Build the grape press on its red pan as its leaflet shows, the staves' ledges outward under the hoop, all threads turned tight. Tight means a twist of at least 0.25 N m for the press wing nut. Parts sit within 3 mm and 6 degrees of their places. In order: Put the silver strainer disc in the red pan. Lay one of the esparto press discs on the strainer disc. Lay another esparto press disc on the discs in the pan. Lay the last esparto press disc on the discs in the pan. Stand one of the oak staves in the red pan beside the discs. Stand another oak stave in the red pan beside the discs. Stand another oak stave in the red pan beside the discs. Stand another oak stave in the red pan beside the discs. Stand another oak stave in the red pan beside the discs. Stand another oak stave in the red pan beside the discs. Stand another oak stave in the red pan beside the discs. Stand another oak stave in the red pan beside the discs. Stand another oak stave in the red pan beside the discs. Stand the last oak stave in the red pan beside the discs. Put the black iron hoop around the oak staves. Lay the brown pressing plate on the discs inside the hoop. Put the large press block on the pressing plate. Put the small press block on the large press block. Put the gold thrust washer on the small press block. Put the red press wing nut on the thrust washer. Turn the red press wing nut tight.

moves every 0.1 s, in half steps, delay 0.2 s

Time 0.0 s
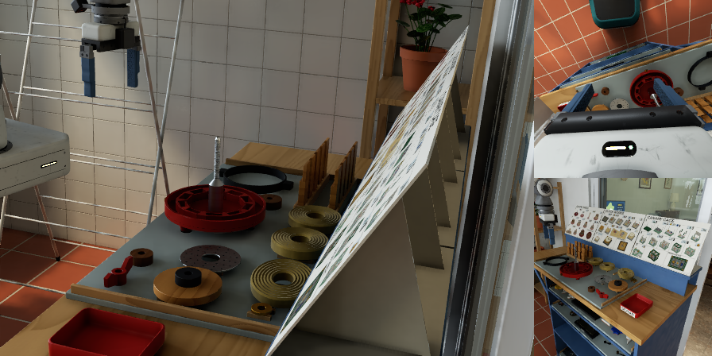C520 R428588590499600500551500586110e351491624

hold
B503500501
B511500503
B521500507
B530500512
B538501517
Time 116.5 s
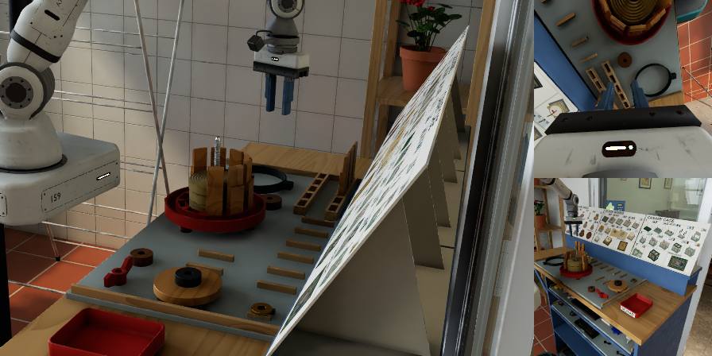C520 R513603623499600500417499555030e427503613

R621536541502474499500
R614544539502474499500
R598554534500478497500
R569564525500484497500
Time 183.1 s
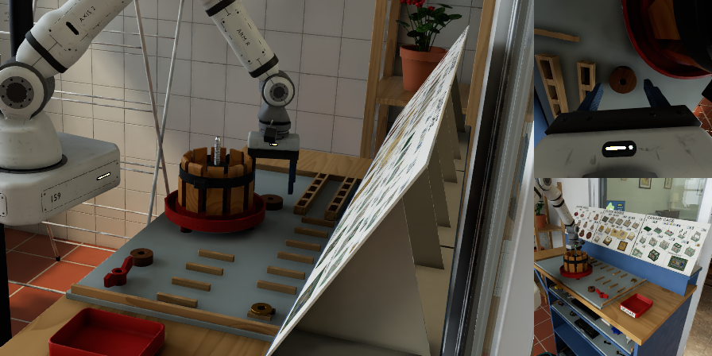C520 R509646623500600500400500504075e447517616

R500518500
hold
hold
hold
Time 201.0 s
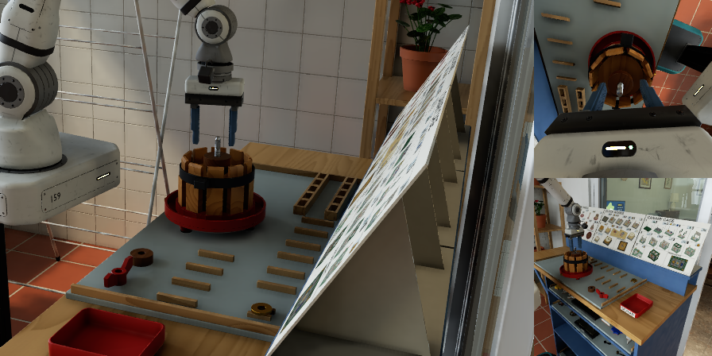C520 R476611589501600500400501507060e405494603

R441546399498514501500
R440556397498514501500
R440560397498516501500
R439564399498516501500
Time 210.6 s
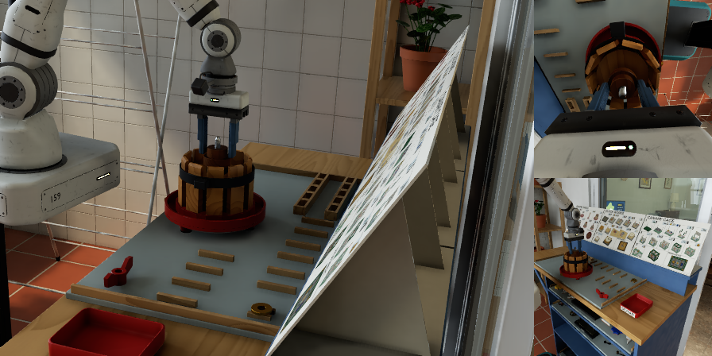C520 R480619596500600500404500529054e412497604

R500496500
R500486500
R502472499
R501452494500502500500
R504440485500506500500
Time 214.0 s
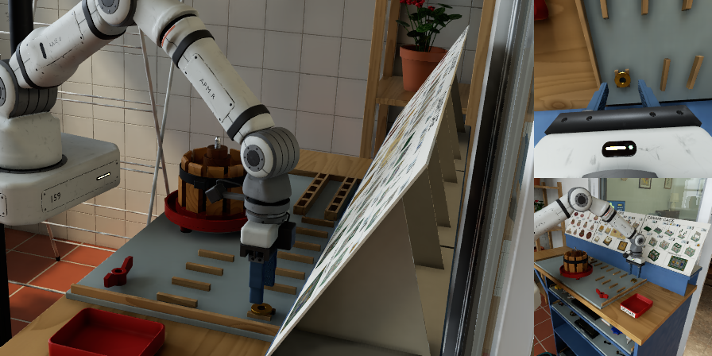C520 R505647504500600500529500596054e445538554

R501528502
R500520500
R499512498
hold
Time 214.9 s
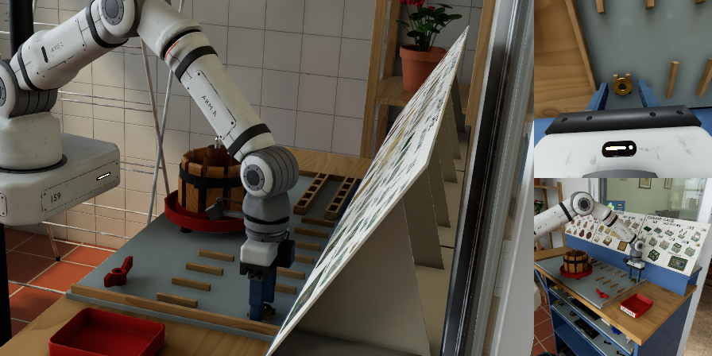C520 R505654504500600500529500596051e447542553

R500500500500500500460
R500500500500500500466
hold
hold
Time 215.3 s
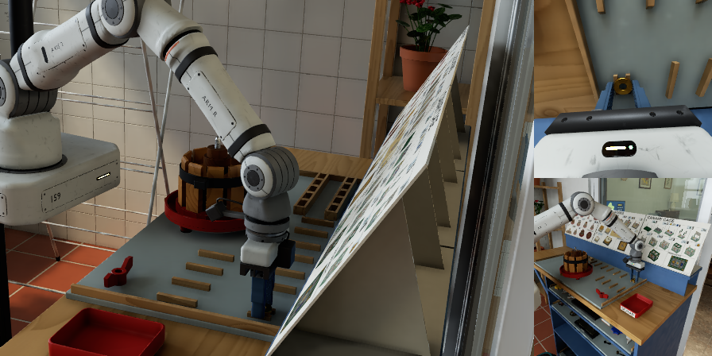C520 R505654504500600500529500596033e447542553

R500488503
R498474504
R496452511
R494434522
R488416544
R481408564
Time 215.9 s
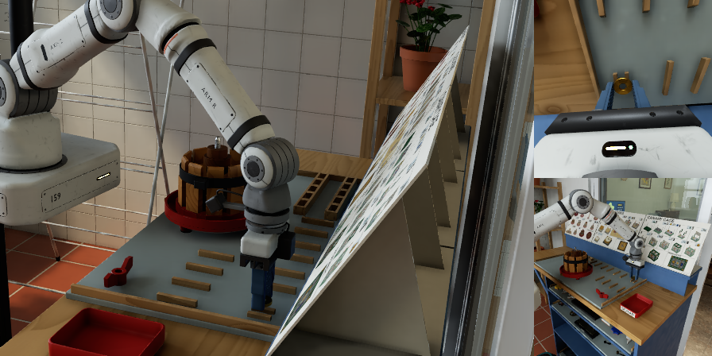C520 R505649505500600500529500596033e445539554

R475410584
R472418596
R471430604
R470438610
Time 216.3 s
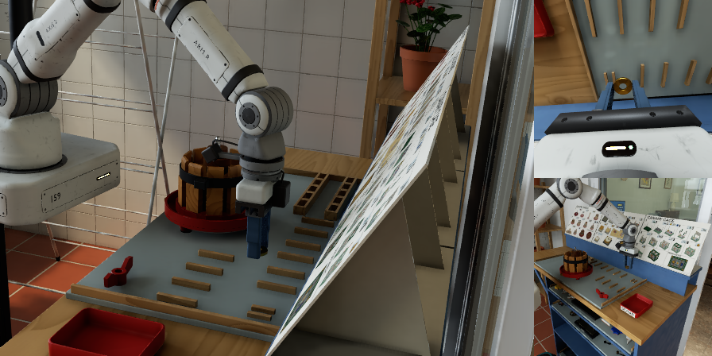C520 R501631517500600500529500596033e438523564

R470442613
R468446614
R467448615
R467448615
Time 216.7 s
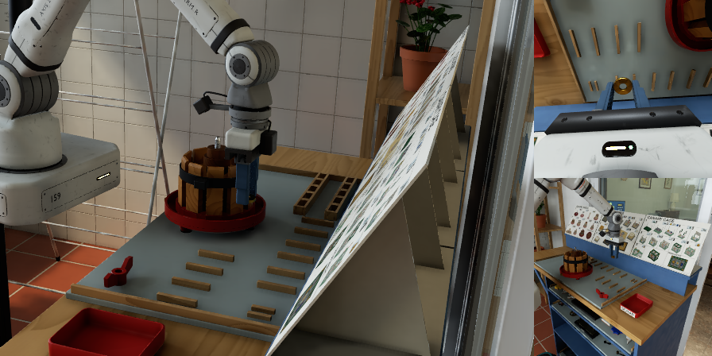C520 R495616542500600499529500596033e425506583

R469448616
R469448616
R468452617
R467458615
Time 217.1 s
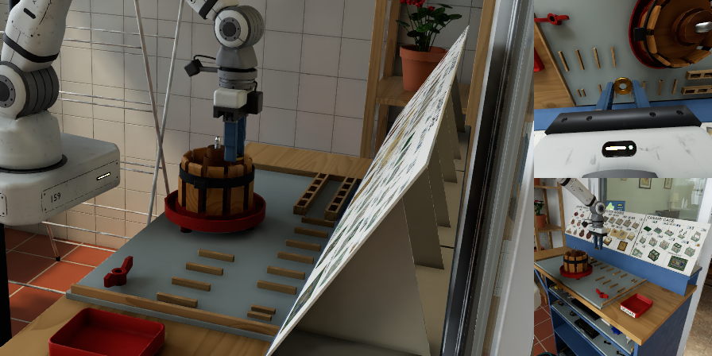C520 R488606566500600499529501596033e412497596

R469476606
R474498592
R485524566
R491540542
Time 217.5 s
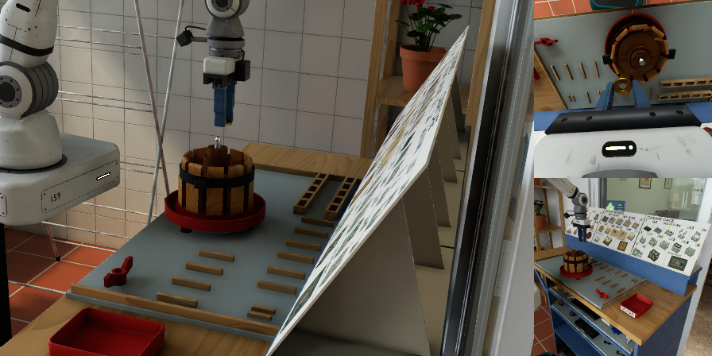C520 R481599588500600499529501596033e402494605

R496540518502500499500
R499530506
R498516501
hold
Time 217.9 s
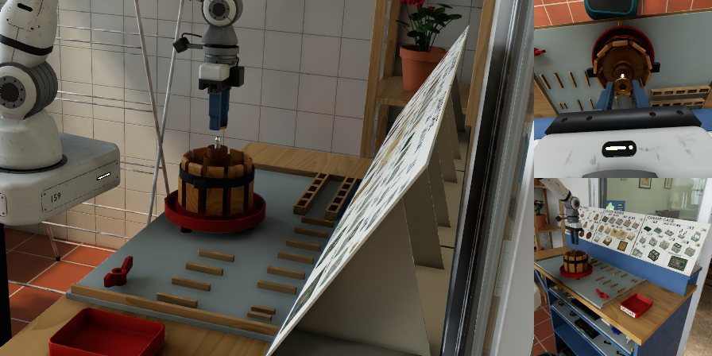C520 R480606596500600500529500596033e404494605

hold
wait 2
R502502499
R500504497
R500508497
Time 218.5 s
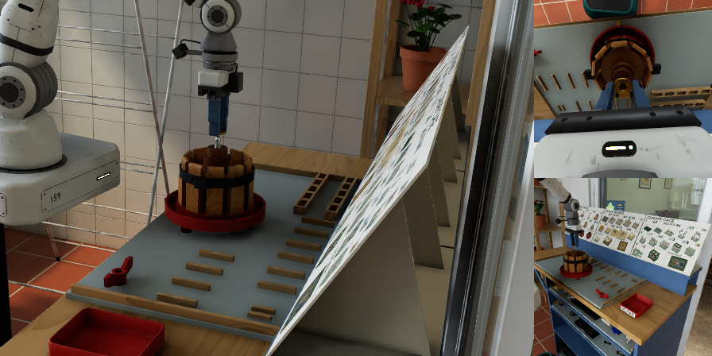C520 R480607596500600500529500596033e405494605

R500510500
R500510500
R500510500
R500510500
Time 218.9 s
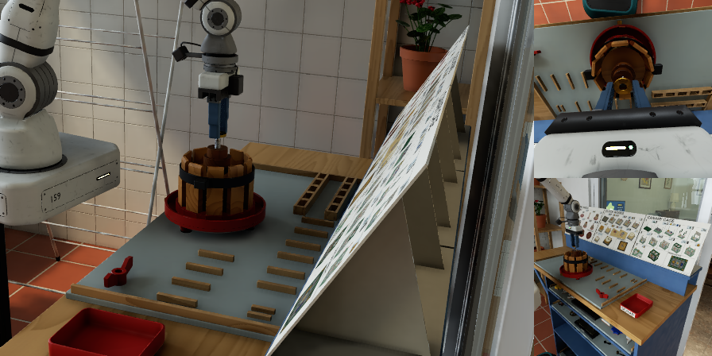C520 R480609596500600500529500596033e406495605

R500510500
R500510500
R500510500
R500510500
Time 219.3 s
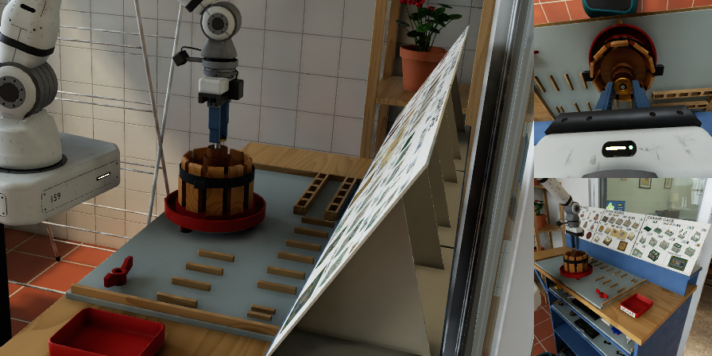C520 R480611596500600500529500596033e407495605

R500510500
R498510501
R500510500
R500510500
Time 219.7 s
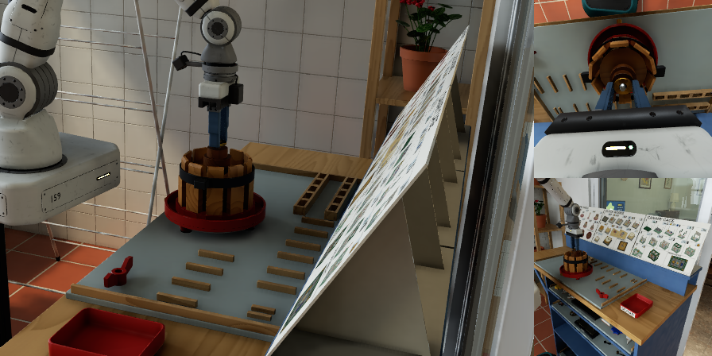C520 R480614596500600500529500596033e409495605

R500508500
R500500500
hold
hold
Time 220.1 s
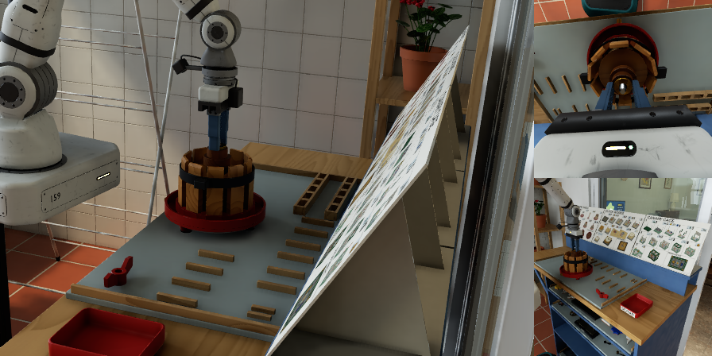C520 R480615596500600500529500596033e410496605

hold
hold
hold
R500500500500500500513
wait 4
R500490500
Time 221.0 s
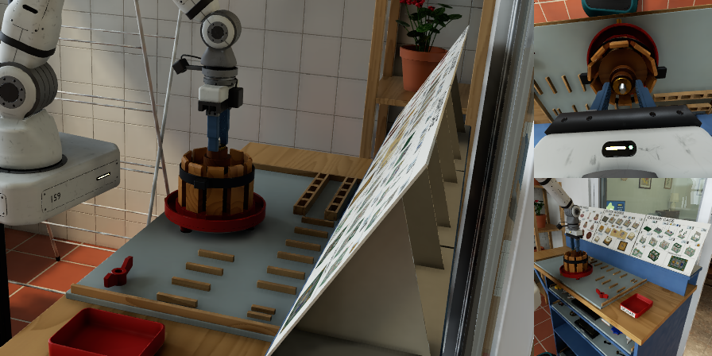C520 R480615596500600500529500596046e409496605

R499480498
R495458494500496500500
R492440486500492500500
R483436468500480500500
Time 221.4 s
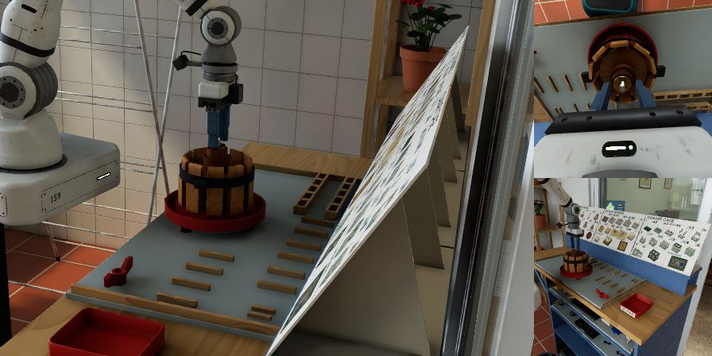C520 R480611595500600500528500596046e406495605

R472446449500468500500
R461470424498454501500
R453494408498442501500
R449520396498434501500
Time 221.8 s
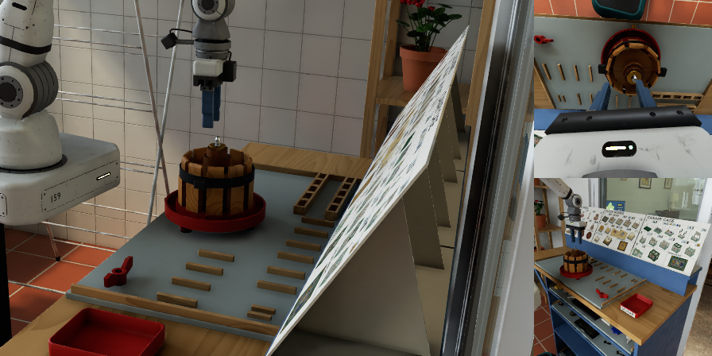C520 R474600585501600500506500600046e397493604

R447538392498432501500
R445552394498434501500
R447558397498434501500
R447560397497436502500
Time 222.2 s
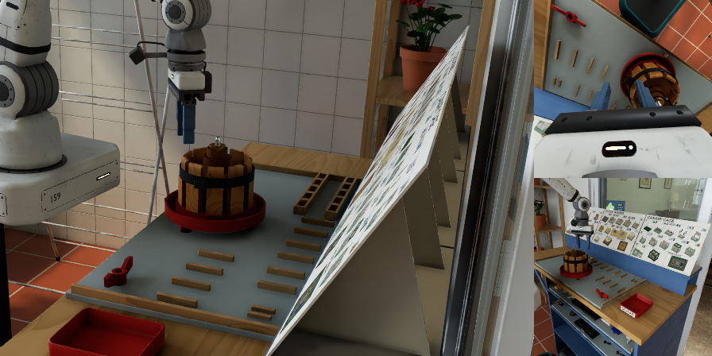C520 R465605566501600501465499594046e396493601

R447562397497436502500
R447564400497436500500
R448564401497436500500
R451572409498442501500
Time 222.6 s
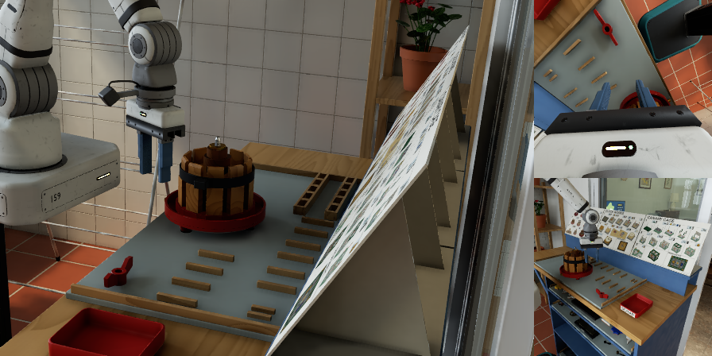C520 R453619543500600501423500564046e402496588

R459580418498450501500
R471584442498464501500
R483578468497480500500
R493560488497490500500
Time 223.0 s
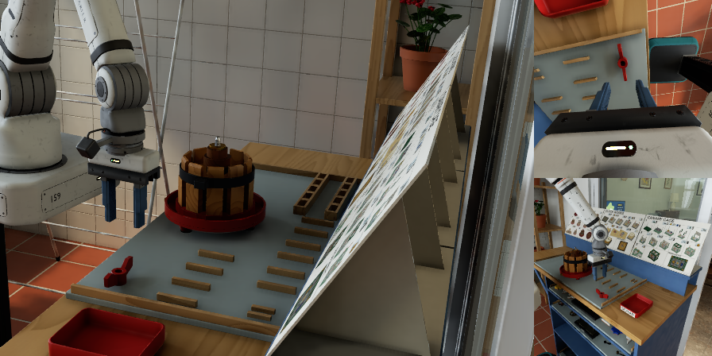C520 R444634527500600501406500533046e408503572

R499540496
R499520498498500501500
hold
R501500502
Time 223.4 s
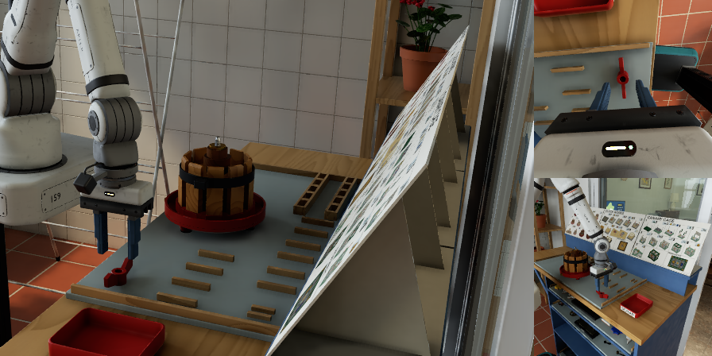C520 R443644525500600500404500529046e412507565

hold
hold
hold
R500508500
R501518502
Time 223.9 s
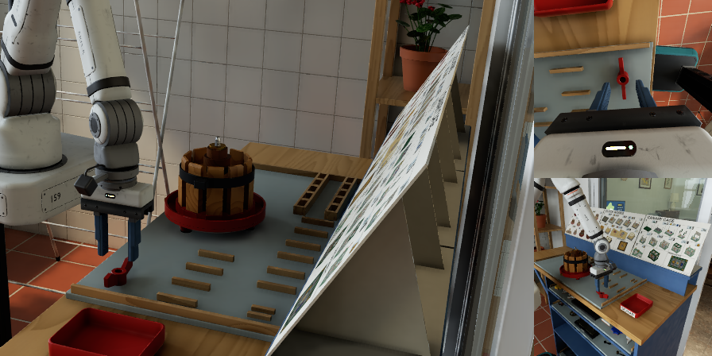C520 R443644525500600500404500529046e412507565

R504528502
R503534500
R502534499
R500534500
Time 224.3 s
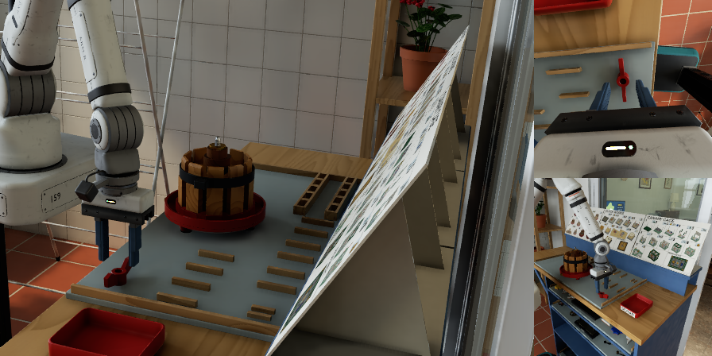C520 R444647525500600500404500529046e414509563

R500528500
R498522501
hold
hold
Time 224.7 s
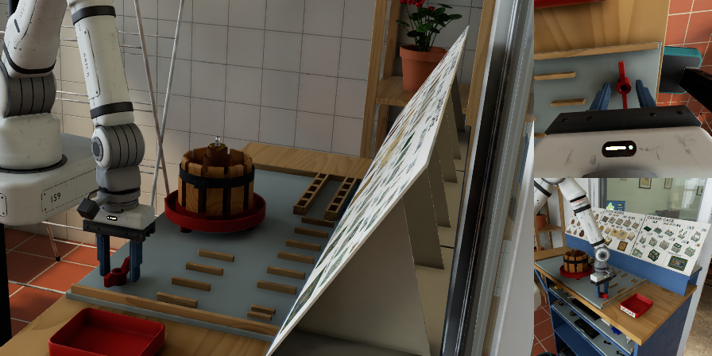C520 R444654525500600500404500529046e418513559

hold
R500500500500500500460
R500502500500500500460
R500502500500500500460
R500500500500500500460
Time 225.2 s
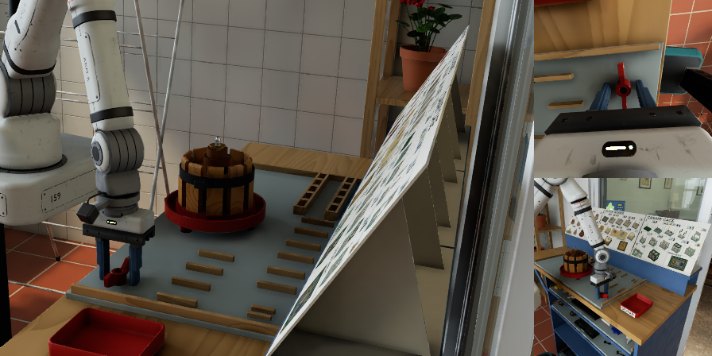C520 R444655525500600500404500529046e418513558

R500498500500500500465
hold
hold
hold
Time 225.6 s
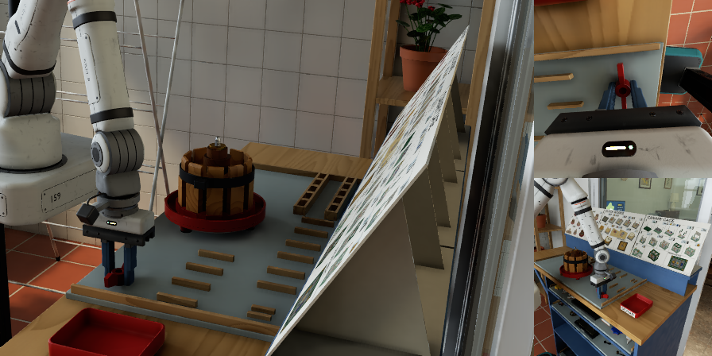C520 R444656525500600500404500529025e418514558

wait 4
R501488502
R502474503
R504452509500498500500
R509432518
R519414538500494500500
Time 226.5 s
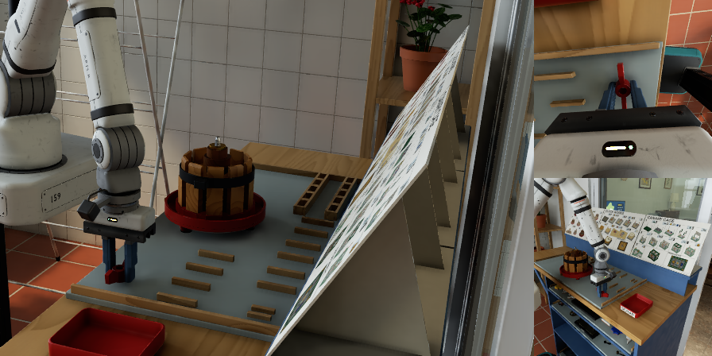C520 R444653525500600500404500529025e417512560

R528404557500490500500
R535406574500488500500
R541412584502488499500
R546420591503486500500
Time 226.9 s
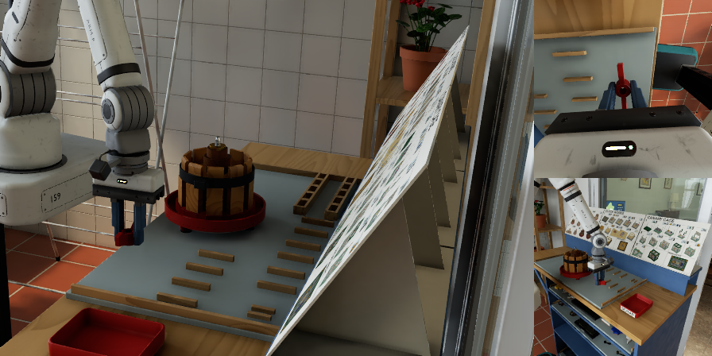C520 R448637533500600499403500525025e411503574

R548426597503484500500
R550432600502484499500
R551436602502484499500
R551436602502484499500
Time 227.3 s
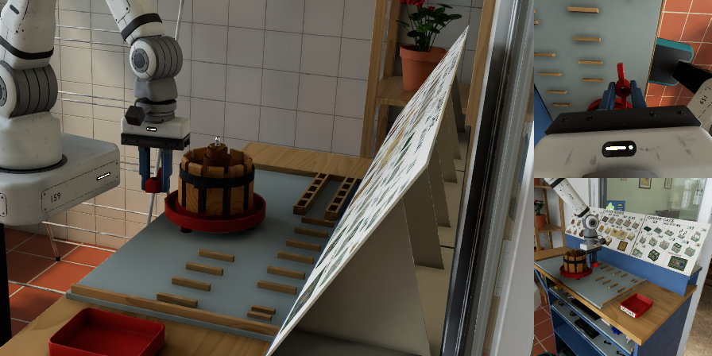C520 R458618553500600500401500514025e402495594

R553438603503484500500
R553442603503484500500
R553448603500484500500
R548466594502486499500
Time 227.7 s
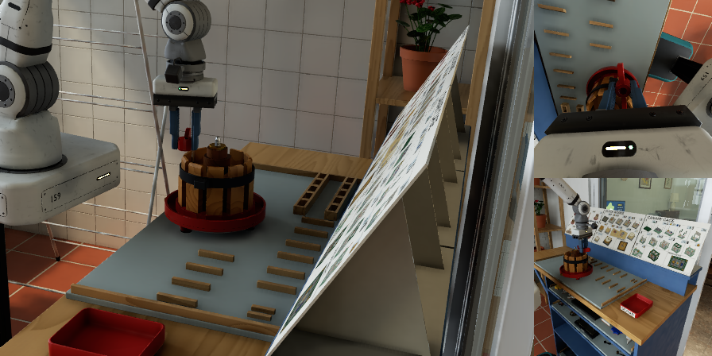C520 R469605574500600500400500503025e397493602

R541486582502488499500
R532516559503492500500
R520536537501494502500
R510538517
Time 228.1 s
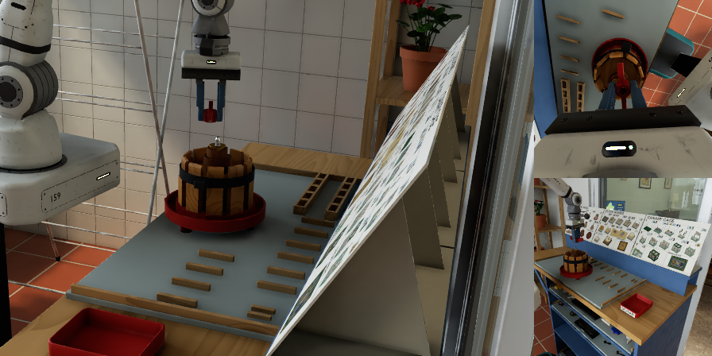C520 R478599592500600499400500493025e400493605

R502528506
R498514501
hold
hold
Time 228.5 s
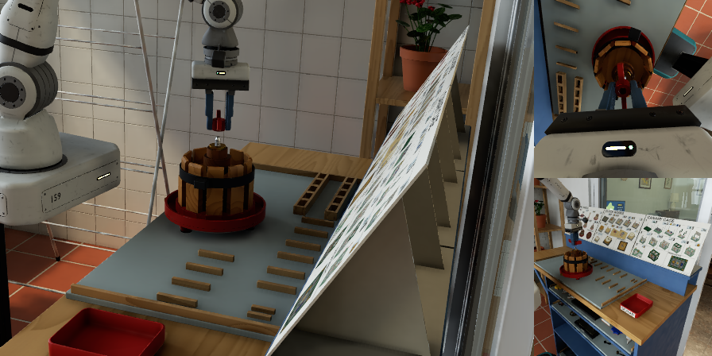C520 R480606596499600500400499491025e404494605

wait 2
R500502500
R500506500
R500508500
R500510500
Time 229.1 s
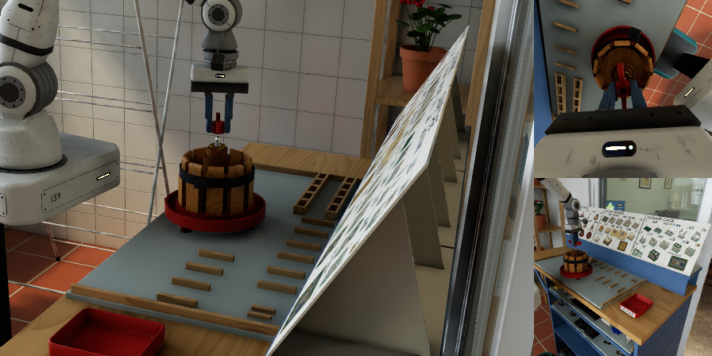C520 R480607596500600500400500491025e405494605

R500510500
R500510500
R500510500
R498510501
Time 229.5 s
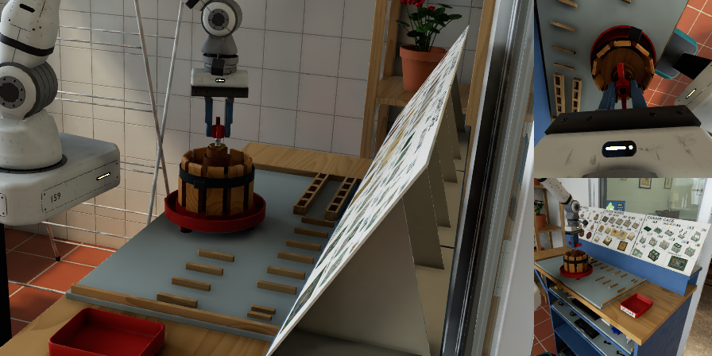C520 R480609596500600500400500491025e406495605

R499506498499500498500
R500498500500500500500
hold
hold
hold
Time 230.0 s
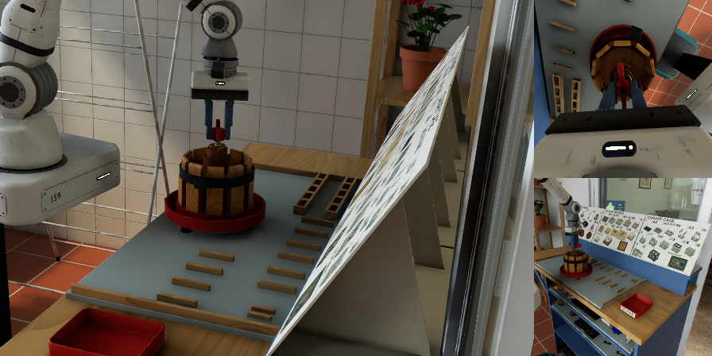C520 R480610596499600500400499491025e407495605

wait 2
R499498498499508498500
R499498498499520498500
R499498498500540497500
R499498498500558497500
R499498498500578497500
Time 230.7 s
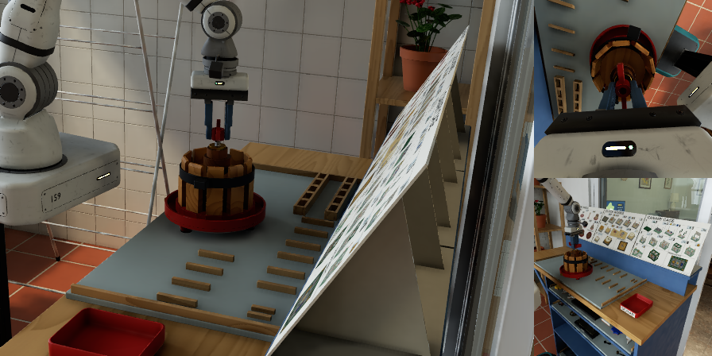C520 R480610596499600500400499497025e407495605

R499500498502592499500
R499500498502598499500
R499500498502600499500
R499500498502602499500
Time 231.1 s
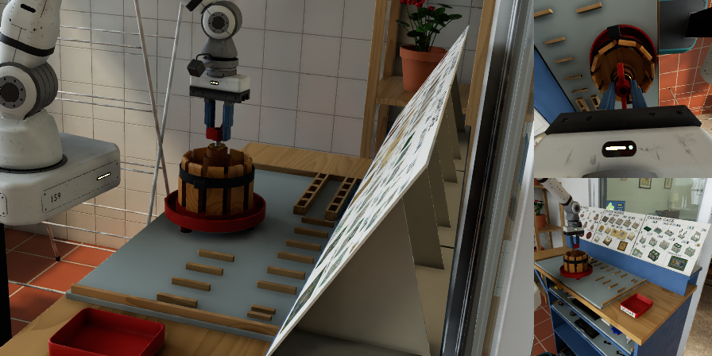C520 R480610596500600500417500555025e407495605

R497500500502602499500
R497500500500602500500
R497500500500598500500
R497500500502586499500
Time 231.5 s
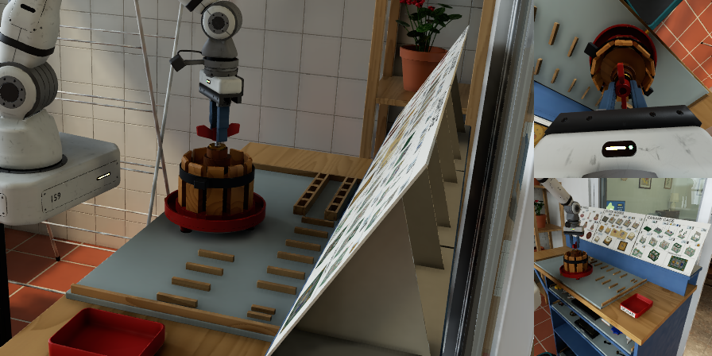C520 R480610596500600500474500597025e407495605

R498500501502572499500
R498500501500550500500
R498500501500530500510
R498500501500514500508
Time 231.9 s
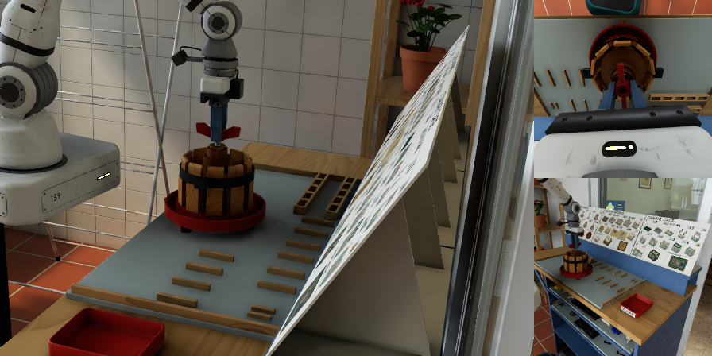C520 R480611596500600500532500595025e407495605

R498500501500506500500
hold
R500498500
R500490500
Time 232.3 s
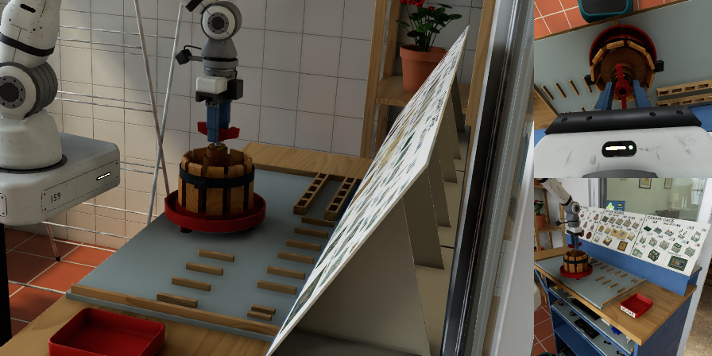C520 R480611596500600500541500591033e407495605

R498480501
R501472504
R504470512500500500467
R512478526
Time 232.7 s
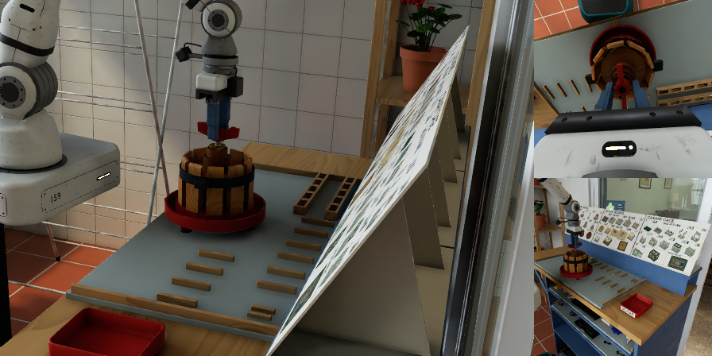C520 R480608596500600500541500591033e405494605

R520490540
R523506538
R523514520
R518518504502500499500
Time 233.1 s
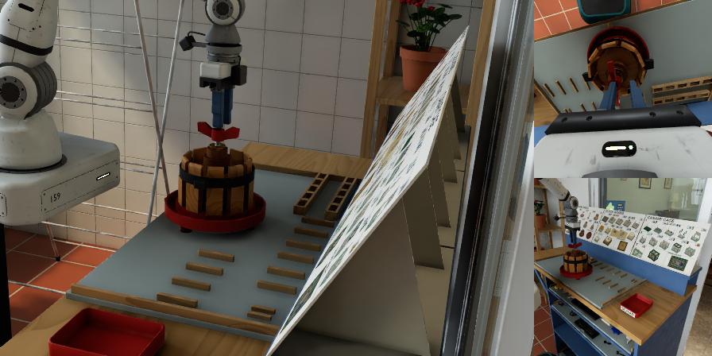C520 R482604601500600500541500591019e405494607

R513516498
R508510497
R503504498
hold
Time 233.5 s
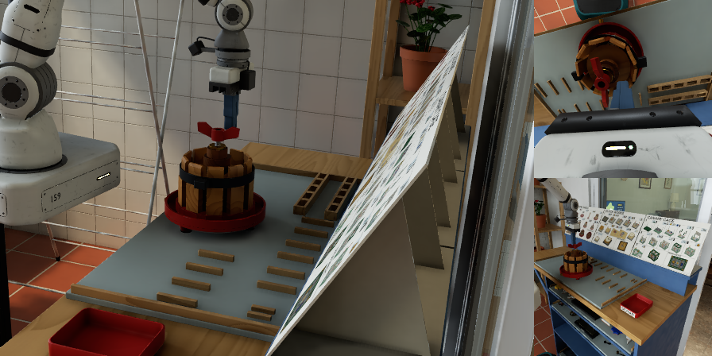C520 R486607603500600500541500591000e409496607

hold
hold
R509500486
R517500470
R514500449
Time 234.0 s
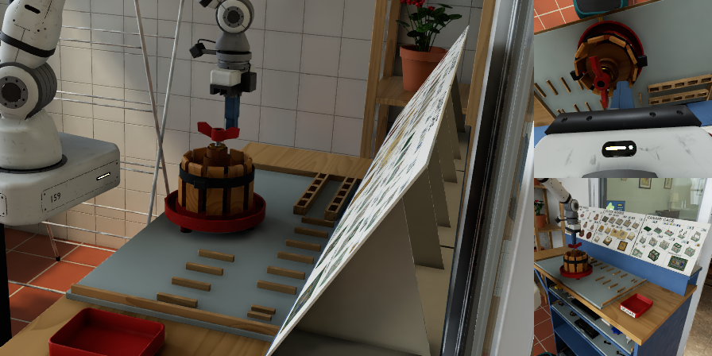C520 R486608602500600500541500591000e411496606

R497502437
R467500437
R439500449
R424500485
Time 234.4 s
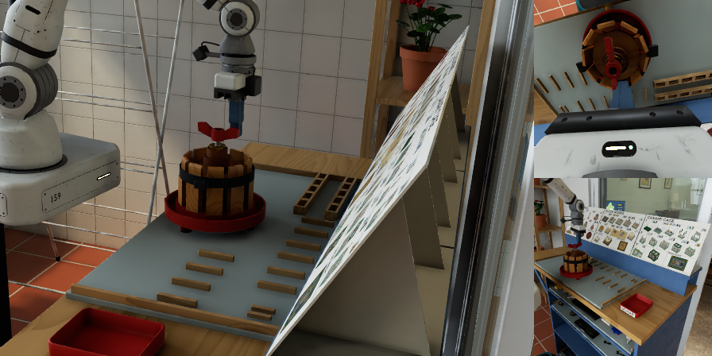C520 R487608592500600501541499591000e411496603

R422500523
R446500558
R478500577
R522502576
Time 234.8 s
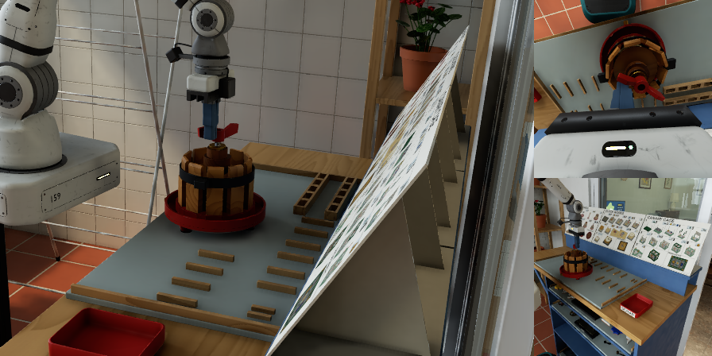C520 R473608591501600500541499591000e399493605

R556502561
R576502521
R578500481
R556500445
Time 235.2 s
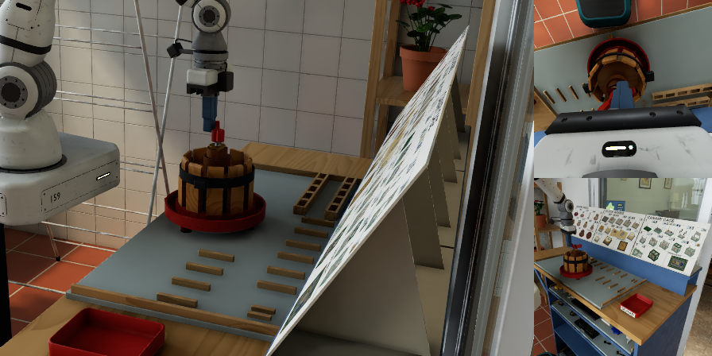C520 R479609604500600499541500591000e406495607

R525500424
R482500423
R449500438
R425500477
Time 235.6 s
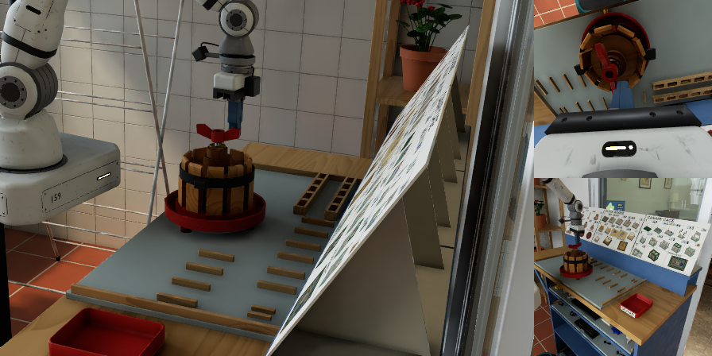C520 R488609593500600501541500591000e411496603

R420500513
R438500551
R471500574
R515502579
